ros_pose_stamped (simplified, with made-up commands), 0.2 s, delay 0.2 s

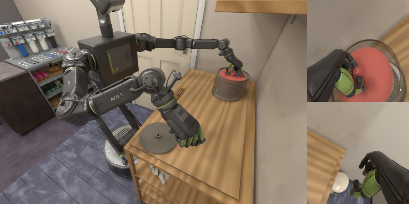R 644 -209 254, 4 1 -100, 100 0 4, 20, tips 16 23 106, 17 72 107, 6 44 74, -10 40 66, -21 39 60. L 608 533 158, 4 0 -100, -100 -7 -4, 14, tips 17 -27 106, 17 -67 108, 7 -45 63, -10 -43 56, -22 -42 51. Base. Camera 751 -480 635, -51 59 -62, 77 63 -3
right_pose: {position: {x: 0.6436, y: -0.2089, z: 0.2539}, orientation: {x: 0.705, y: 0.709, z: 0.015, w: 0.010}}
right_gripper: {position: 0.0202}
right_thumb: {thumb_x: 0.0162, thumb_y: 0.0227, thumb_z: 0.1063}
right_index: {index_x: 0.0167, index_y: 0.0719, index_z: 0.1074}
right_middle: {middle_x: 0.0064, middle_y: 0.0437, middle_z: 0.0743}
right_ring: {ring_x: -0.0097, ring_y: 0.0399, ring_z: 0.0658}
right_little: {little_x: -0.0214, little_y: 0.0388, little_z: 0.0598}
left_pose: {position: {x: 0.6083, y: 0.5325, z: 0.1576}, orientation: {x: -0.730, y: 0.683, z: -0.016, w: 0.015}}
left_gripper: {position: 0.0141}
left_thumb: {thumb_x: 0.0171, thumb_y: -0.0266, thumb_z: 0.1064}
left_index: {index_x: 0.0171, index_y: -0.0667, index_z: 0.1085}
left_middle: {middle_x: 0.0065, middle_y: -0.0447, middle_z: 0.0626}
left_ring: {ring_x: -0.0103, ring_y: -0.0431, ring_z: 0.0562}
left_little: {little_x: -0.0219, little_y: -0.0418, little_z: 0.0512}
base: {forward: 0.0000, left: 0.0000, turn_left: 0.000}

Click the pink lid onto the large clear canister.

right_pose: {position: {x: 0.6439, y: -0.2092, z: 0.2537}, orientation: {x: 0.706, y: 0.708, z: 0.016, w: 0.009}}
right_gripper: {position: 0.0204}
right_thumb: {thumb_x: 0.0163, thumb_y: 0.0227, thumb_z: 0.1063}
right_index: {index_x: 0.0165, index_y: 0.0719, index_z: 0.1073}
right_middle: {middle_x: 0.0057, middle_y: 0.0437, middle_z: 0.0742}
right_ring: {ring_x: -0.0097, ring_y: 0.0399, ring_z: 0.0657}
right_little: {little_x: -0.0213, little_y: 0.0388, little_z: 0.0598}
left_pose: {position: {x: 0.6083, y: 0.5331, z: 0.1526}, orientation: {x: -0.730, y: 0.683, z: -0.015, w: 0.016}}
left_gripper: {position: 0.0000}
left_thumb: {thumb_x: 0.0176, thumb_y: -0.0391, thumb_z: 0.1008}
left_index: {index_x: 0.0193, index_y: -0.0536, index_z: 0.1023}
left_middle: {middle_x: 0.0065, middle_y: -0.0447, middle_z: 0.0625}
left_ring: {ring_x: -0.0107, ring_y: -0.0427, ring_z: 0.0557}
left_little: {little_x: -0.0214, little_y: -0.0413, little_z: 0.0516}
